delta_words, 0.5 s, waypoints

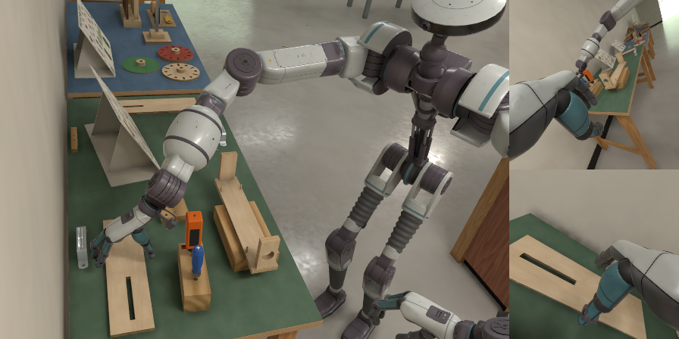R -237 1034 910, 0 100 -1, -96 0 -28, 119, tips 21 -14 152, 30 128 154, 6 128 155. L 419 868 629, -28 92 27, 75 39 -54, 44, tips 21 -26 153, 30 -90 155, 6 -90 155. Base. Camera 1888, 8 60 80, 99 -13 0

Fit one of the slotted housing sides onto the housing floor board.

R left 1 down 24 away 1t500500500i500502500m500501500 L down 1 tipaway 0 close 1t500500500i500500500m500501500 B500500500
